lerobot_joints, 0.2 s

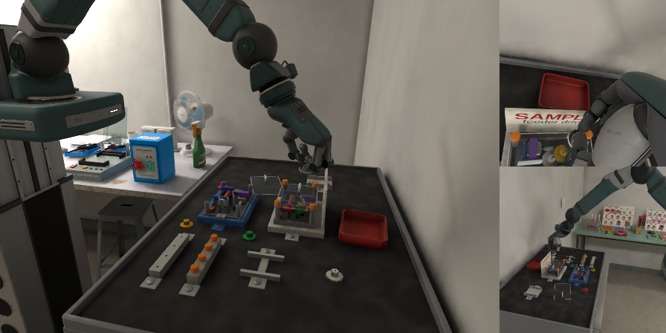R joints 10 42 91 18 28, 689 -85 111, -1 29 -96, 83 -54 -18, 0, tips 18 36 106, 19 56 108, 6 43 68. Torso joints 788. Base. Camera 711 -655 315, -21 92 -33, 97 23 1
{"j1.pos": 10.3, "j2.pos": 41.7, "j3.pos": 91.2, "j4.pos": 17.5, "j5.pos": 28.3, "grip.pos": 0, "thumb_x.pos": 18.2, "thumb_y.pos": 35.8, "thumb_z.pos": 106.0, "index_x.pos": 18.6, "index_y.pos": 55.6, "index_z.pos": 107.8, "middle_x.pos": 6.2, "middle_y.pos": 43.5, "middle_z.pos": 68.1, "t1.pos": 788.4, "forward.pos": 0.0, "left.pos": 0.0, "turn_left.pos": 0.0}

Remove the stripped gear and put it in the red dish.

{"j1.pos": 10.0, "j2.pos": 50.0, "j3.pos": 75.5, "j4.pos": 26.1, "j5.pos": 28.6, "grip.pos": 0, "thumb_x.pos": 19.2, "thumb_y.pos": 39.8, "thumb_z.pos": 105.0, "index_x.pos": 19.6, "index_y.pos": 52.6, "index_z.pos": 106.8, "middle_x.pos": 6.2, "middle_y.pos": 44.5, "middle_z.pos": 66.1, "t1.pos": 788.3, "forward.pos": 0.0, "left.pos": 0.0, "turn_left.pos": 0.0}
